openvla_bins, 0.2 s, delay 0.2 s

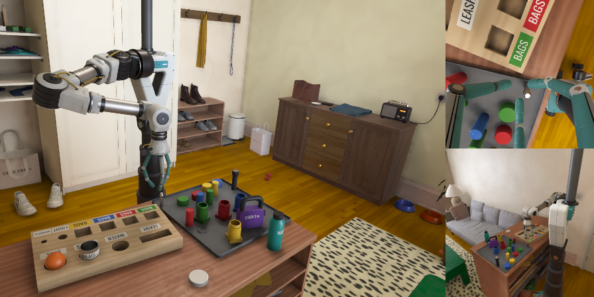R -260 150 1301, -8 93 35, -42 -35 84, 30, tips 0 -22 199, 19 11 199, -18 10 199. Base. Camera 738, 8 -93 -35

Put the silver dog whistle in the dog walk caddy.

128 134 132 128 128 128 44 128 128 128 128 128 128 128 128 128 128 128 128
